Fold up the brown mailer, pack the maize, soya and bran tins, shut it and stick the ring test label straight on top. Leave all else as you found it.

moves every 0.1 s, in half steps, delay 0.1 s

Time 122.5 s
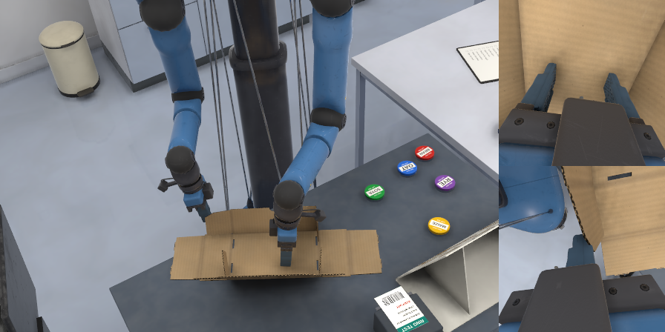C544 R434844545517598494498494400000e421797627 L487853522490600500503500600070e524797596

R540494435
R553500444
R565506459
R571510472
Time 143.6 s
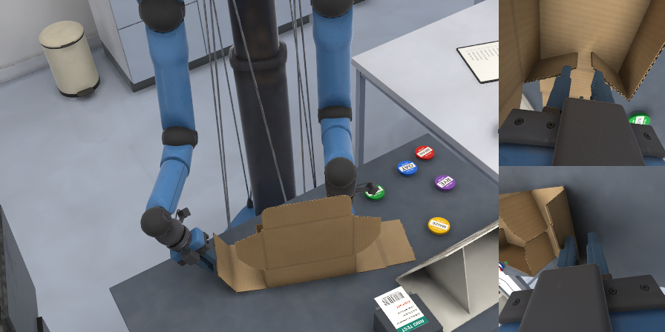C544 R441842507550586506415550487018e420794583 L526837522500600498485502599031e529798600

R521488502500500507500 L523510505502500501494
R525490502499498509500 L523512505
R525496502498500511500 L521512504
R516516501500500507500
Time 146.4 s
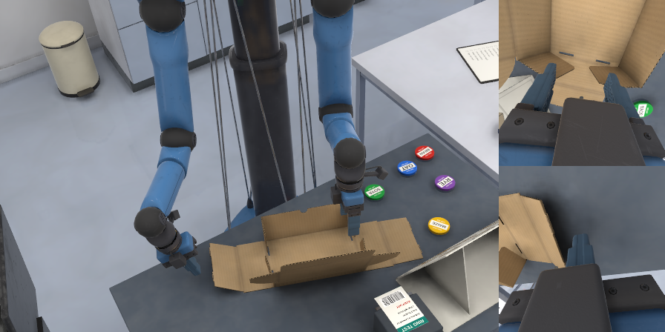C544 R427844505534594505407534486000e418794581 L527827523497599490485509598070e529798602

R477498502 L428548489517502511500
R479498503 L459572492512502508500
R479496503 L487588498
R478496505 L499588502
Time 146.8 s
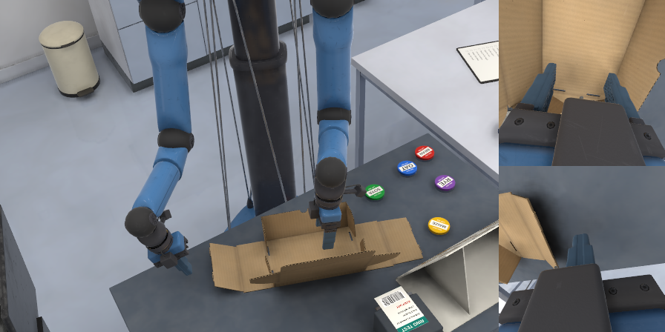C544 R422844505534594505407534486000e416794581 L514840520490599499486500599070e528798599

R476496503 L502578501
R477496502 L502556501
R478496500 L500536500
R487498498 L500522500
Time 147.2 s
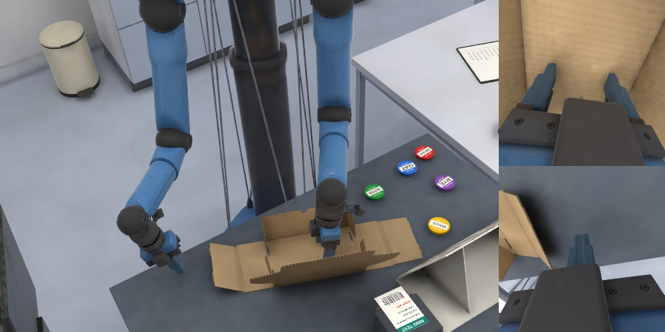C544 R417842506534594505407534486000e415793580 L514853520490599499486500599070e529798600

hold
hold
hold
hold
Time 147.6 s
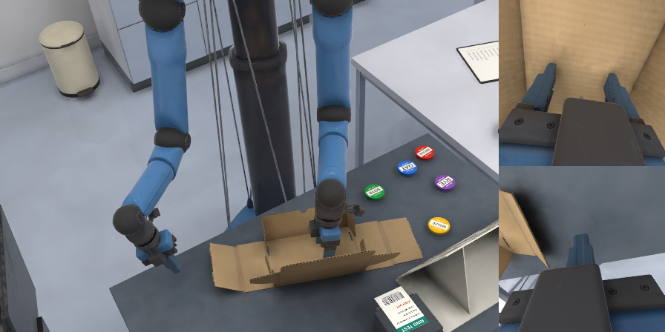C544 R416842506534594505407534486000e415793580 L514853520490600499486500599070e529798600

hold
hold
R502500494
hold
R501502496
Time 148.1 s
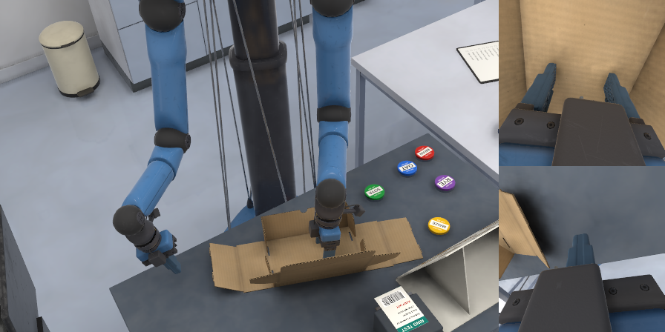C544 R416842506534594505407534486000e415793580 L514853520490600499486500599070e529798600

hold
hold
L483522501
L467522500
L455522499
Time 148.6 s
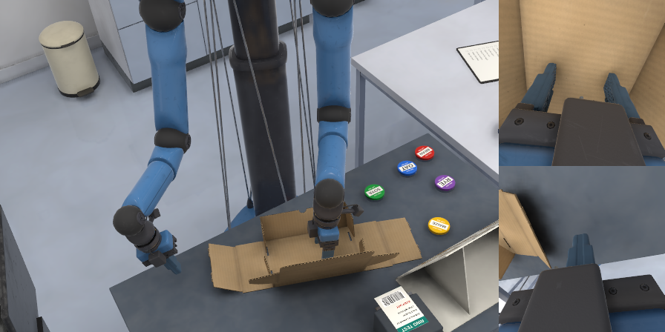C544 R416842505534594505407534486000e415793580 L511853520491600499486500599070e528798599

L451522501
L450522503
L451522501
L452522500
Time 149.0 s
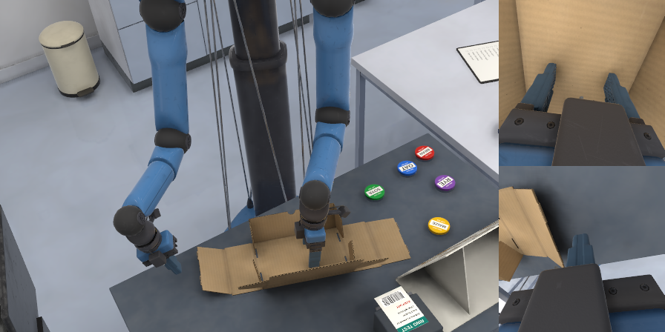C544 R416842506534594505407534486000e415793580 L502853520492600499486500599070e527798598

L456522502
L469522504
hold
L499502497500500500500
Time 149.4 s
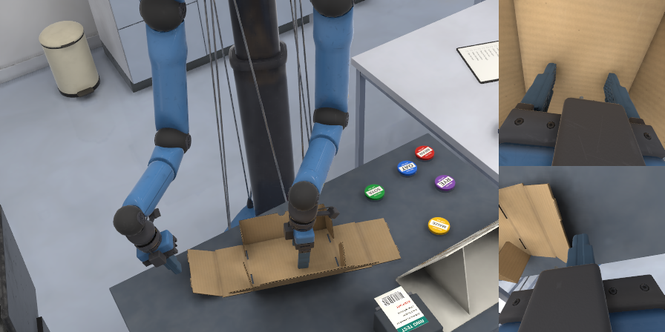C544 R416842506534594505407534486000e415793580 L498853520491600499486500599070e526798597

hold
hold
hold
hold
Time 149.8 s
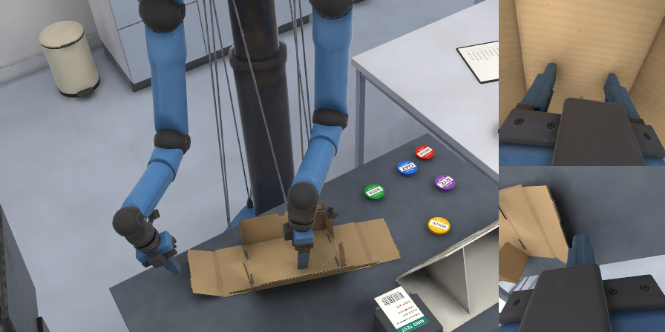C544 R416842505534594505407534486000e415793580 L497853519492600499486500599070e526798596

R504498498 L500490500
R509496494500498500500 L502474501500500500503
R510496492 L517444499497494501500
R510496492500498500500 L536418500493490503519
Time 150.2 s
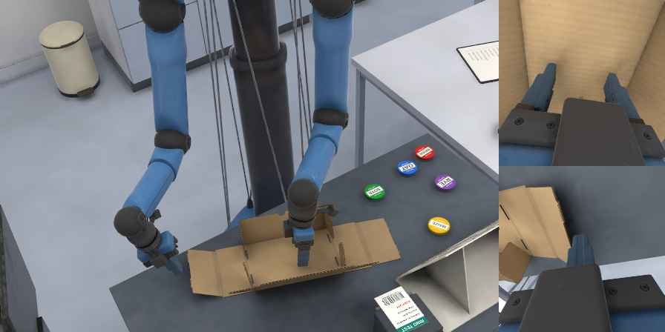C544 R417842504534594505407534485000e415793579 L499847519491600498484501599070e526798597

R511494495500498500500 L560412506487490498500
R511494495500498500500 L582418513481492492524
R510494492500498500500 L599436513489498488500
R510496492500498500500 L600456508498504484500
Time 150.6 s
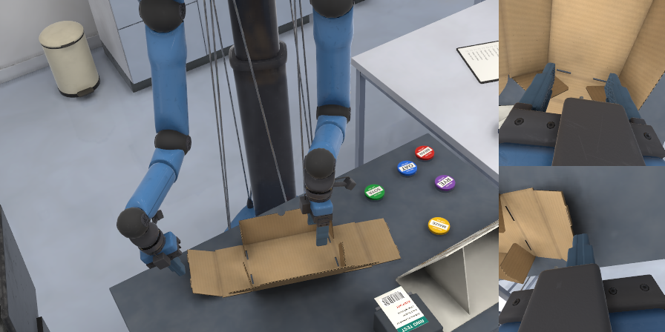C544 R420840503534594506407534484000e415792577 L516829522496599487480512597087e529798603

R506498494500498500500 L563478503
L522494500
hold
hold
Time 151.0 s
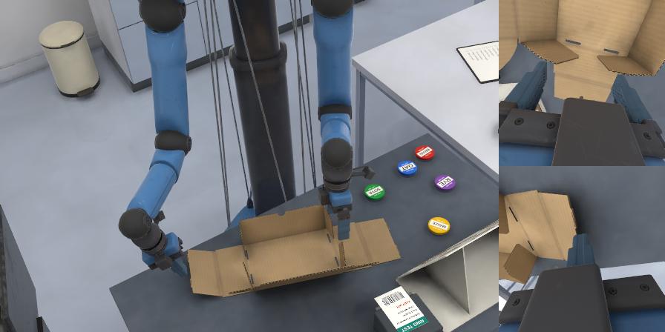C544 R421840502534594506408534483000e416792577 L524827522499599488482512598094e529798603

hold
hold
hold
hold
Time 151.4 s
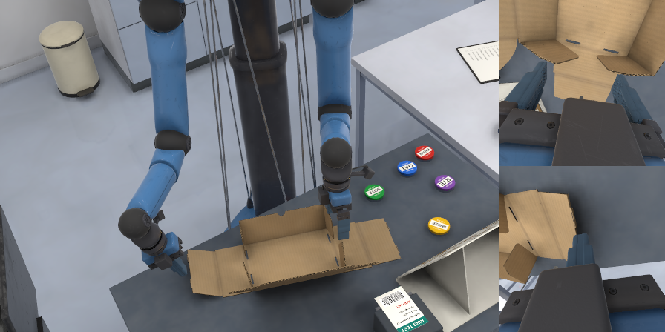C544 R421840502534594506408534483000e415792577 L524826522500599488482512598094e529798603

hold
R501500503
R499500504 L503498499
hold
L500500500
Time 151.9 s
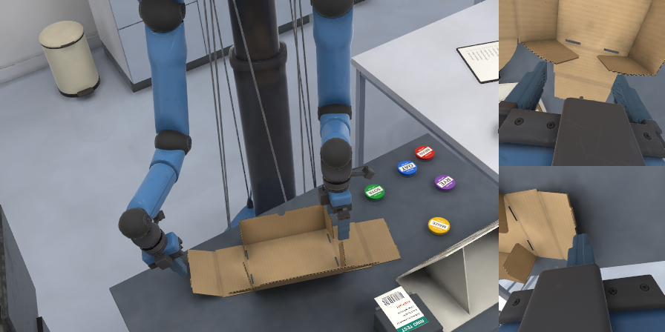C544 R420840503534594506408534483000e416792577 L524826522500599488482512598094e529798603

hold
hold
R503510499 L500520500508500498500
R504520501 L502540501516500498500
R503526502 L500540500
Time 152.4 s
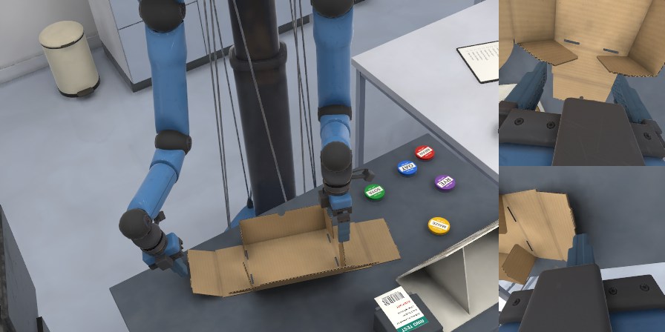C544 R421843503534594506408534483000e416792577 L524831522500600494482506598094e529798601

R503524499 L500528500504500501488
R503514499 L499522504
R501506498 L501524506503502499477
R501504498 L502524504
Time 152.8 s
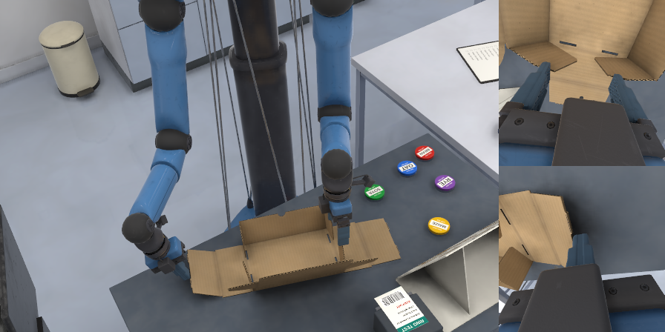C544 R421846503534594506408534483000e416792577 L524833522500600495482505598070e529798601

L502522501500500500490
R502502497 L502524504
R502502497 L502522504503500499490
R501504498 L503524507
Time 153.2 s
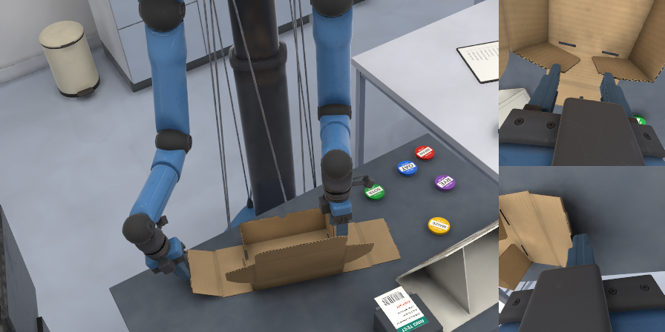C544 R421846503534594506408534483000e416792578 L524835523500600494482506598047e529798603

L502522504504500501491
R501502498 L502524504507500500500
R503502499 L502522504507500500492
L502524504507500500500
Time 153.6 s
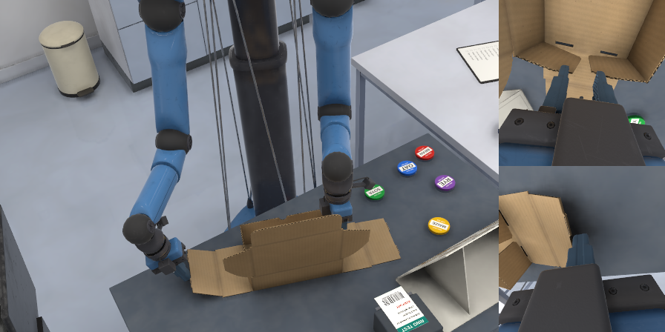C544 R422847503534594506408534483000e416793578 L524836524500600496482504598027e529798603

R502502497 L502522504507500500500
R502504497 L502524504507500500500
L505526503
L507528504504500501500
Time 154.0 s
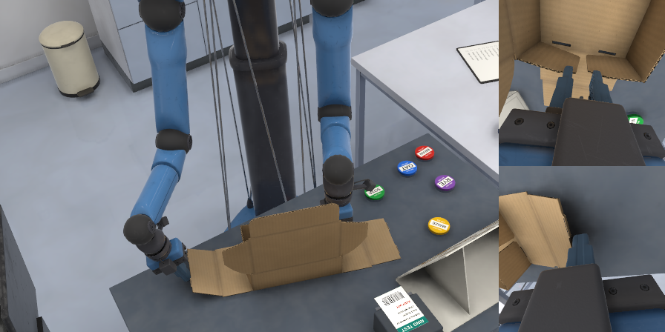C544 R422847503534594506408534483000e416792578 L525837524500600499482501598026e529798601

R502502497 L507530504
hold
hold
L501528503
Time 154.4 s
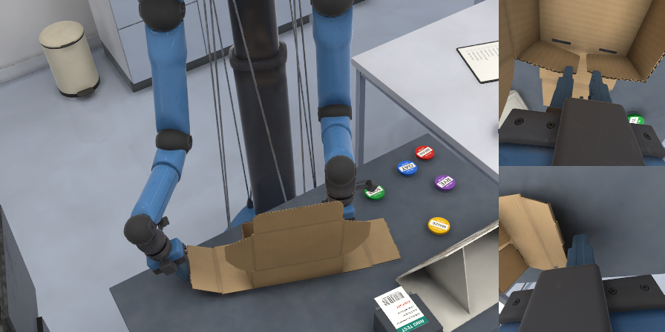C544 R422847503534594506408534483000e416793578 L526837524499600499482501598026e529798601

R499502497
hold
hold
R502502494
hold
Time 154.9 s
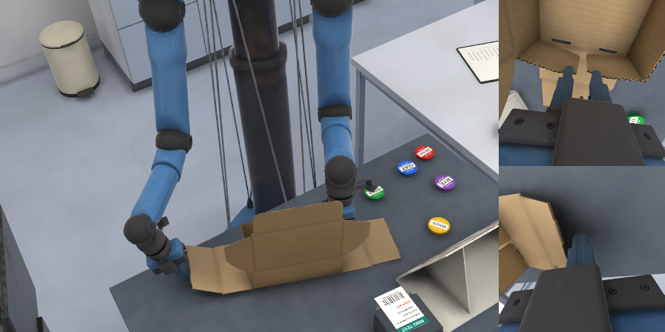C544 R422848503534594506408534483000e416792578 L526837524499600499482501598026e529798601

R502502494
hold
hold
hold
R502502497 L496528502
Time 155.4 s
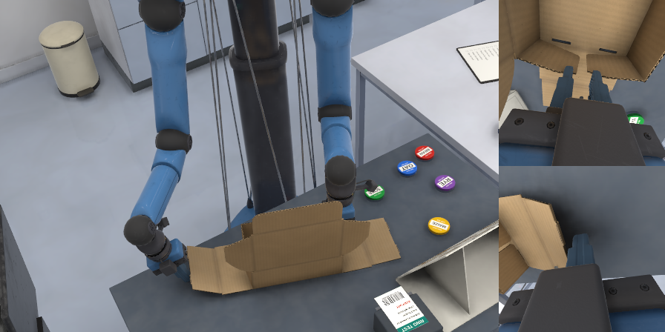C544 R422848503534594506408534483000e416792577 L526837524499600499481501598026e529798601

L493530503504502501500
R502504497 L492530502
R503504495 L492532502504500501497
R505504496 L490534501504500501500
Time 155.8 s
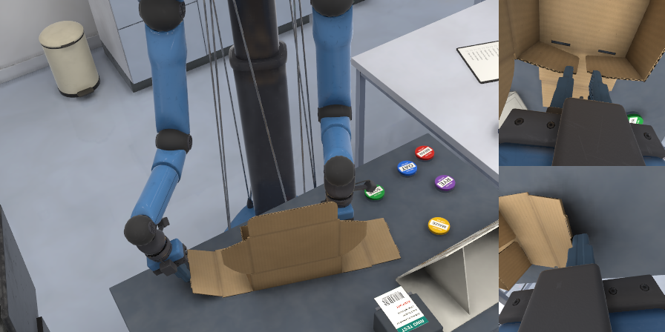C544 R422848503534594506408534483000e416792577 L525837524499600500482500598025e529798601

R505502496 L490534501507502500500
R514496497503500492500 L493532500
R524488499503500485500
R534480503502500487500
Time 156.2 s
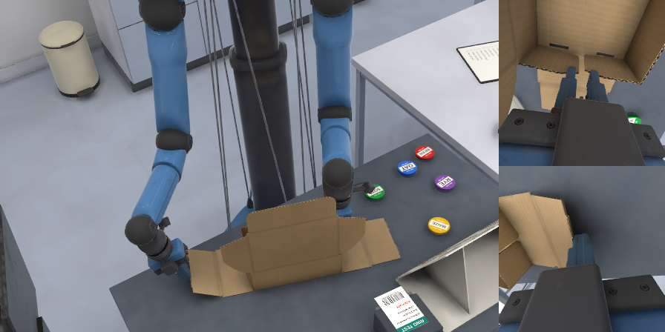C544 R424847503537593506409538483000e416792577 L523838524499600502482498598019e529798600

R540474505504500491500
R544474503
R542478501
R542484501
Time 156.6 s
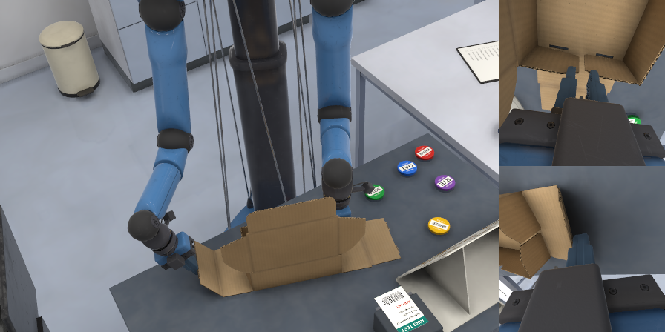C544 R432841505542590508411543484000e418793579 L523838524499600502482498598019e529798599

R539492502499500502500
R529514500
R516534498500500500518
R508538498501500498500
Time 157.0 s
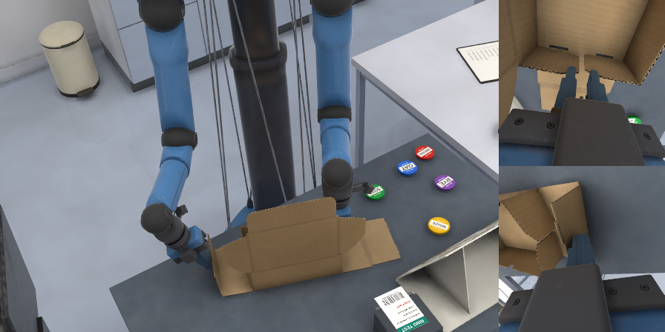C544 R439842506542591507411542484000e420794581 L523838524499600502482498598019e529798599

R507532497501500496500
R505510496497498486500
R502490494494498480500
R502488494
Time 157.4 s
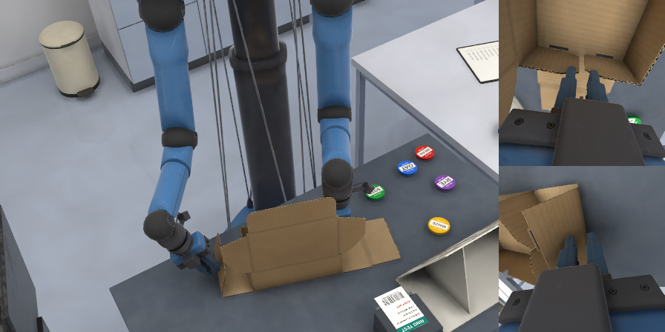C544 R440844506550587505415550482018e419794582 L523838524499600502482498598019e529798599

hold
R503502495501500498500
hold
hold
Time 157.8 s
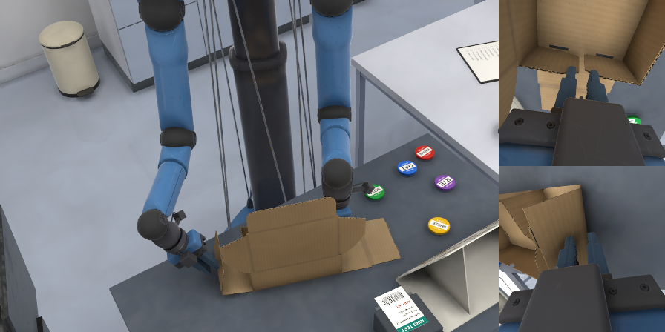C544 R440843506552585505416552482018e419794581 L523838524499600502482498598019e529798599

R506496494498500492536
R511488495495500482540
R516486494495498478540
R523488494497498476540 L502528501
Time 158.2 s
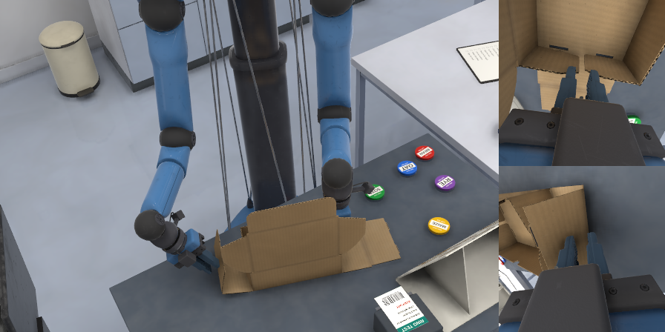C544 R441841506559581503421558480018e418794582 L523838524499600502482498598019e529798599

R532488495496498473540
R537490498496498473532 L500530500503500499500
R526496498497498483500
L502530501
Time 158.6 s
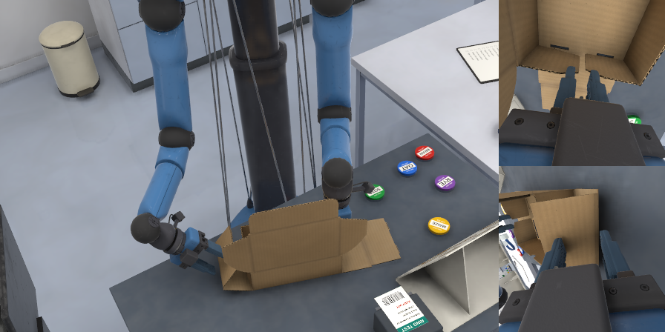C544 R447838506573569502434571476057e417794583 L523837524499600501482499598020e529798600

hold
hold
hold
hold
R501506496503500499515
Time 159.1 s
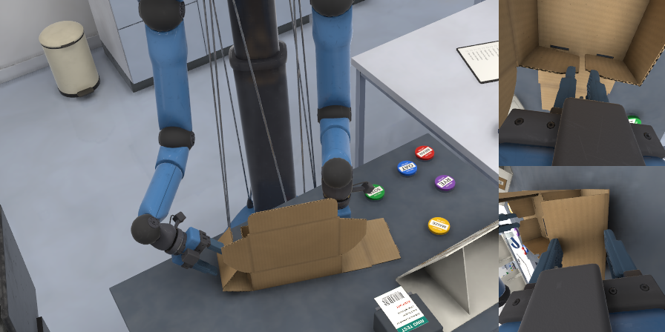C544 R447838506574568502435572476061e417794583 L523838524499600501482499598020e529798600

R499510494501500498500
R497510493501500498500
R497510493502498497500
R502510494503498488500
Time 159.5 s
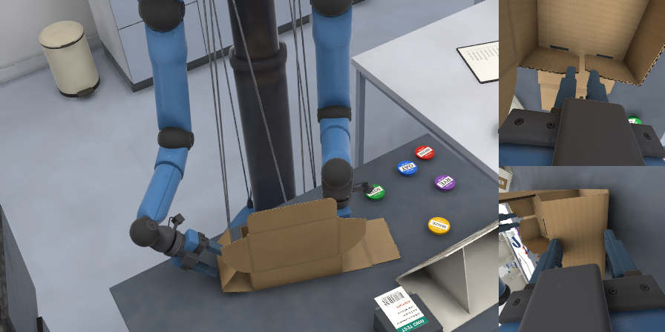C544 R446839505575566503436573476073e417794581 L523838524499600501482498598019e529798600

R508510496503498481500
R511510495504498479500
R511508495505496477500
R511508498504496476500
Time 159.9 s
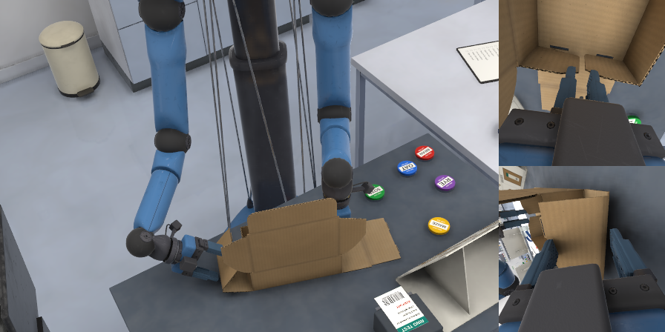C544 R448841505585553507450584477076e415792577 L523838524499600501482498598019e529798600

R509506497504496479500
R509506497503498488500
R513506499501500496480
R513506499501500498500
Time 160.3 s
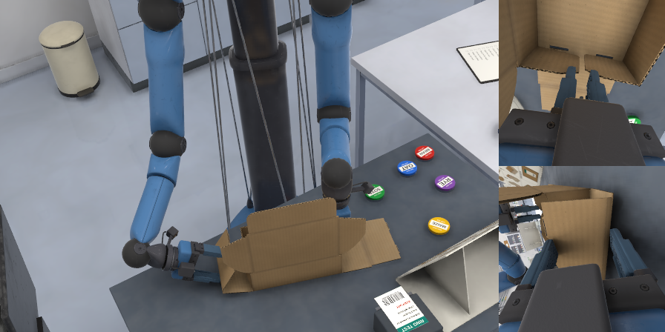C544 R447841505589544508459588478076e413791574 L523838524499600502482498598019e529798600

hold
hold
hold
hold
hold
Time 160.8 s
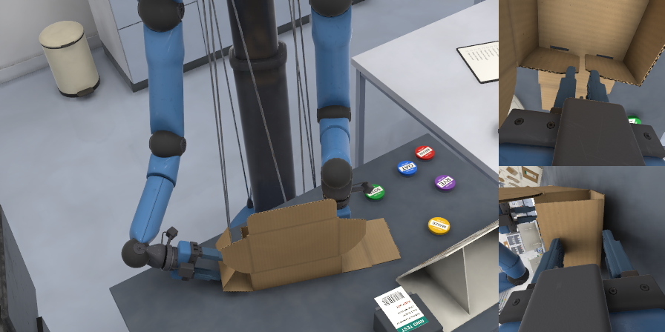C544 R447841505589544508458588478057e413790573 L523837524499600501482499598020e529798600

hold
R522498503501498506500
R527490506500500512500
R531488508497502515500
R532488506499502516500
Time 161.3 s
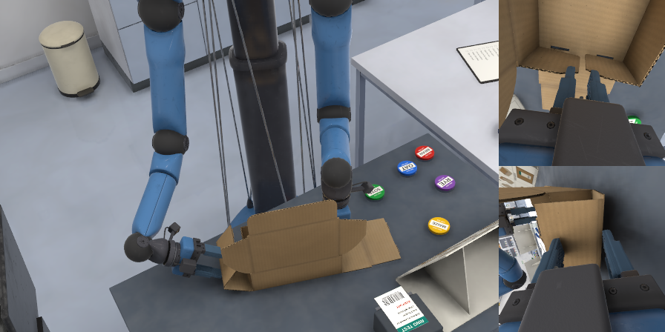C544 R449838506584554506449583477057e415793578 L523837523499600500482499598021e529798600

R531490504499500516500
R531492504500500514500
R526490500499502516500
R519492500498502513500
